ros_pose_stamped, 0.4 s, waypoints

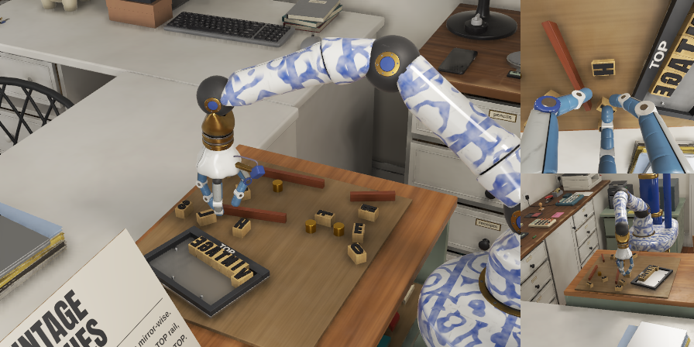R 657 51 65, 7 -1 -100, 53 84 3, 22, tips 0 -34 147, 11 6 147, -10 6 146. Base. Camera -111 1139 988, 44 -72 -54, -87 -50 -5
pose: {position: {x: 0.6572, y: 0.0514, z: 0.0652}, orientation: {x: 0.279, y: 0.960, z: 0.004, w: 0.034}}
gripper: {position: 0.0221}
thumb: {thumb_x: 0.0000, thumb_y: -0.0337, thumb_z: 0.1468}
index: {index_x: 0.0105, index_y: 0.0059, index_z: 0.1471}
middle: {middle_x: -0.0099, middle_y: 0.0057, middle_z: 0.1464}
base: {forward: 0.0000, left: 0.0000, turn_left: 0.000}

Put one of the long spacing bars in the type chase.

pose: {position: {x: 0.6295, y: 0.0062, z: 0.0608}, orientation: {x: -0.078, y: 0.997, z: -0.003, w: 0.002}}
gripper: {position: 0.0226}
thumb: {thumb_x: 0.0000, thumb_y: -0.0339, thumb_z: 0.1468}
index: {index_x: 0.0104, index_y: 0.0059, index_z: 0.1471}
middle: {middle_x: -0.0100, middle_y: 0.0057, middle_z: 0.1464}
base: {forward: -0.0001, left: -0.0001, turn_left: 0.000}
